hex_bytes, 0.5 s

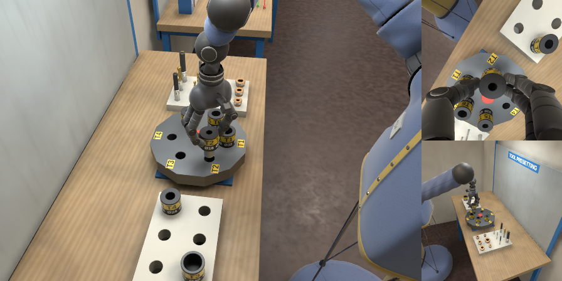R -4 632 680, -2 100 -1, -90 -2 -42, 44, tips 0 -34 176, 15 33 178, -15 32 178. Base. Camera 805, 0 70 72, 100 0 0

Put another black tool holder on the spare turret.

7E17EC8548107F2802CF3800800800800800800800800800800800800
